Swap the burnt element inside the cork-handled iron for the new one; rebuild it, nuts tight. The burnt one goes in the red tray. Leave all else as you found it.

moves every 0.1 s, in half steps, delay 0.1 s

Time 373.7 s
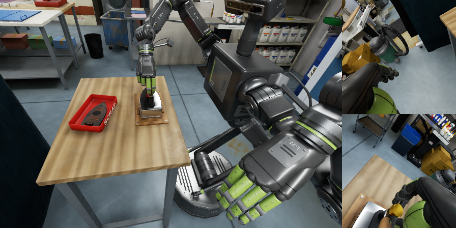C540 R482598405500600500516500401021t514529624i524565626m506565626r490543556l478542550e503523492 L539577288500600500589500546096t515512623i521394624m504394625r487393622l472396602e603589289

R500498503500454500500t500494500i500506499m500506499r500499502l500499501
R501498501500436500500t501497500r500498506l501498505
R500500500500418500500i500502500m500502500r500499504l500498504
R499500501500402500500r500498504l500498506
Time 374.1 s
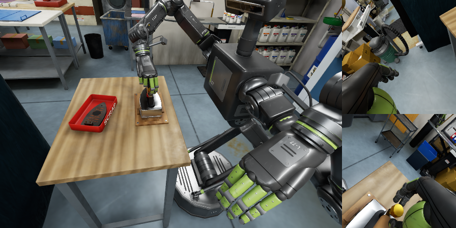C540 R482598405500600500554501416032t515524624i524571625m506571625r490541559l479540554e494533488 L539576289500600500589500546096t515512623i521394624m504394625r487393622l472396602e603589289

R499500501500392500500r500499505
R501498501500390500500l501500504
R501498501500390500500l501500502e483526403
R501498501501390501500r500500502
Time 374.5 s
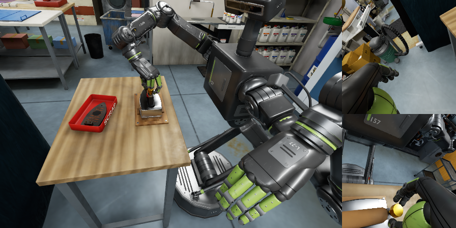C540 R482598404500600499598500480032t515524624i524570625m506570625r490540565l479539559e487542470 L539577288500600500589500546096t515512623i521394624m504394625r487393622l472396602e603589289

R503498503501388501500
R503500503501388501500
R503500503501390501500e519488435
R503498503501388501500e533462443
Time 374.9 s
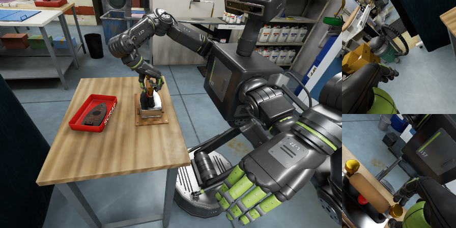C540 R482598404500600499580500559032t515524624i524570625m506570625r490540566l479539559e488543455 L539577288500600500589500546096t515512623i521394624m504394625r487393622l472396602e603589289

R503496503501388501500e533458463
R503498503501390501500
R501498504500388500500e516474501
R500498503500388500500e533448512
